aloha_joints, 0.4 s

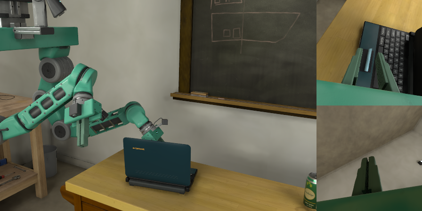R joints -28 -12 87 51 80 142 -143, 505 -145 277, 42 -52 -74, 90 18 39, 2. L joints 10 -23 43 93 155 86 -24, 539 338 76, 65 13 -75, 20 -98 0, 30. Torso joints 564. Base. Camera 1120 -774 634, -48 84 -26, 87 50 1
[0.183, -0.403, 0.759, 1.632, 2.698, 1.493, -0.415, 0.29, -0.493, -0.206, 1.523, 0.890, 1.394, 2.481, -2.496, 0.02, 0.564, 0.000, 0.000, 0.000]

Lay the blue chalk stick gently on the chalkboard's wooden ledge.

[0.174, -0.400, 0.731, 1.618, 2.709, 1.436, -0.386, 0.19, -0.493, -0.207, 1.523, 0.890, 1.393, 2.482, -2.497, 0.06, 0.564, 0.000, 0.000, 0.000]
